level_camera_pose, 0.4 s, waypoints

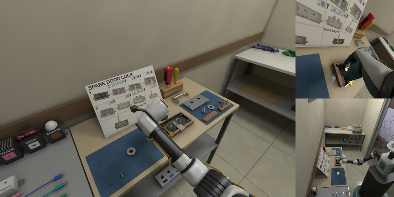R 33 565 512, 0 100 0, 20 0 98, 5, tips 15 33 124, 15 61 125, 7 45 63, -10 42 56, -22 42 51. Base. Camera 1452, -2 61 79, 100 3 0
R508641378500600500520500598005t500500500i500500500m500500500r500500500l500500500 B500500500

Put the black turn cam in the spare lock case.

R529641390500600500469500595000t501511496i502489497
